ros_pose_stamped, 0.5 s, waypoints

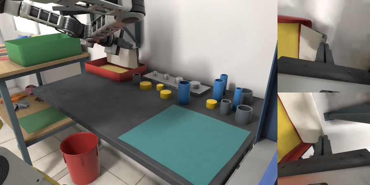R 642 -119 137, 87 -29 -40, 38 -13 92, 3. L 704 61 138, 83 -28 -49, 46 -16 87, 2. Base. Camera -208 -585 335, 81 41 -41, 43 -90 -4
right_pose: {position: {x: 0.6422, y: -0.1187, z: 0.1369}, orientation: {x: 0.679, y: 0.488, z: 0.318, w: 0.446}}
right_gripper: {position: 0.0026}
left_pose: {position: {x: 0.7038, y: 0.0611, z: 0.1383}, orientation: {x: 0.701, y: 0.503, z: 0.295, w: 0.410}}
left_gripper: {position: 0.0023}
base: {forward: 0.0000, left: 0.0000, turn_left: 0.000}

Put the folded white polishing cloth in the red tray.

right_pose: {position: {x: 0.6430, y: -0.1186, z: 0.1155}, orientation: {x: 0.701, y: 0.503, z: 0.295, w: 0.411}}
right_gripper: {position: 0.0052}
left_pose: {position: {x: 0.7044, y: 0.0607, z: 0.1176}, orientation: {x: 0.715, y: 0.512, z: 0.279, w: 0.386}}
left_gripper: {position: 0.0000}
base: {forward: 0.0001, left: 0.0000, turn_left: 0.000}
